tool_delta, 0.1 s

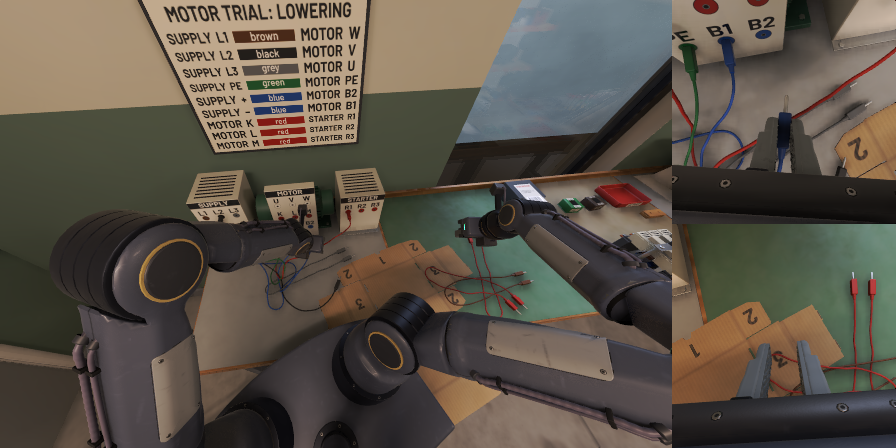R 376 533 386, 2 88 47, 100 0 -4, 24. L -85 623 402, 8 88 46, 99 -1 -15, 11. Base. Head -31 52. Camera 748, 0 78 62, 100 0 0

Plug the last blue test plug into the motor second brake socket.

R500500500 L509497520509500483489 B500500500
